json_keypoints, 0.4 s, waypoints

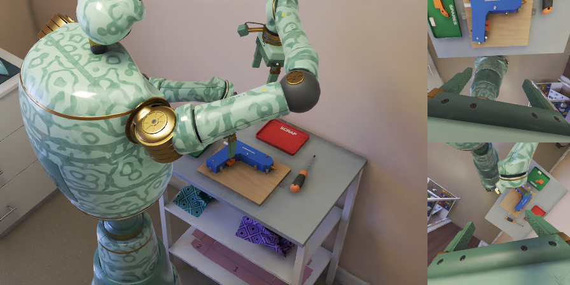R 415 -141 546, -17 9 -98, 43 90 1, 110. L 346 -40 254, 0 0 -100, 0 -100 0, 110. Base. Camera -445 -1040 1514, 43 56 -70, 79 -61 0
{"right": {"points": [436.2, -151.8, 663.7, 387.4, -199.2, 545.4, 443.6, -82.0, 546.6]}, "left": {"points": [346.5, -39.6, 373.8, 346.5, -104.6, 253.8, 346.4, 25.4, 253.9]}, "base": [0.0, 0.0, 0.000]}

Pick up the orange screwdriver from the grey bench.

{"right": {"points": [452.0, -167.7, 674.6, 428.5, -229.0, 554.9, 473.4, -107.0, 554.2]}, "left": {"points": [346.2, -39.4, 373.9, 346.1, -104.4, 253.9, 346.1, 25.6, 254.0]}, "base": [0.1, -0.1, 0.000]}
